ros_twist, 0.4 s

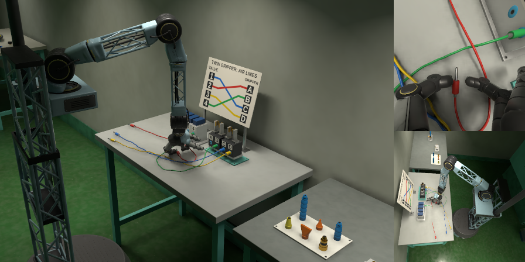R 624 -48 15, 24 45 -86, 96 -23 15, 25, tips 0 -25 158, 30 124 157, 0 23 160, -30 122 159. Base. Camera -448 -1943 1116, 48 77 -41, 85 -53 0

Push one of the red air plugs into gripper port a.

twist: {linear: {x: -0.006, y: -0.004, z: 0.007}, angular: {x: 0.00, y: 0.00, z: 0.00}}
gripper: {position: 0.023}
thumb: {thumb_x: 0.000, thumb_y: 0.003, thumb_z: 0.000}
index: {index_x: 0.000, index_y: 0.000, index_z: 0.000}
middle: {middle_x: 0.000, middle_y: -0.003, middle_z: 0.000}
ring: {ring_x: 0.000, ring_y: 0.000, ring_z: 0.000}
cmd_vel: {linear: {x: 0.000, y: 0.000}, angular: {z: 0.000}}
